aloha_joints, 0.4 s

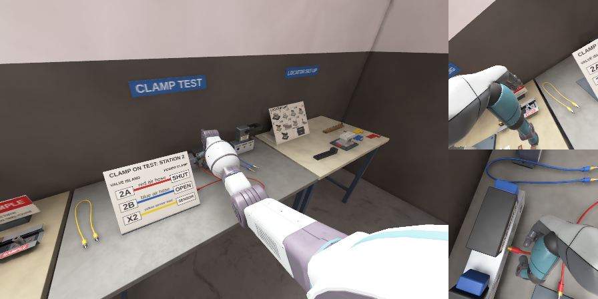R joints 59 12 -1 50 14 -88 97, 913 -320 50, 31 64 -70, -5 -73 -68, 12, tips 24 36 134, 26 81 135, 9 55 88. L joints 84 78 -70 119 59 -63 46, 650 395 339, 15 0 -99, -99 0 -15, 119, tips 21 14 152, 30 -130 154, 6 -130 154. Torso joints 560. Base. Head -30 32. Camera 117 -44 702, 73 -42 -54, -50 -86 0
[1.474, 1.358, -1.223, 2.070, 1.029, -1.092, 0.811, 1.00, 0.021, 0.014, 0.152, 0.030, -0.130, 0.154, 0.006, -0.130, 0.154, 1.027, 0.209, -0.010, 0.865, 0.245, -1.536, 1.685, 0.10, 0.024, 0.036, 0.134, 0.026, 0.081, 0.135, 0.009, 0.055, 0.088, 0.560, 0.000, 0.000, 0.000, -0.526, 0.566]

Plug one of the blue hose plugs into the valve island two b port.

[1.475, 1.358, -1.223, 2.068, 1.029, -1.092, 0.810, 1.00, 0.021, 0.014, 0.152, 0.030, -0.130, 0.154, 0.006, -0.130, 0.154, 0.984, 0.231, 0.009, 1.011, 0.259, -1.645, 1.689, 0.09, 0.025, 0.036, 0.133, 0.026, 0.081, 0.135, 0.009, 0.055, 0.093, 0.560, 0.000, 0.000, 0.000, -0.526, 0.566]
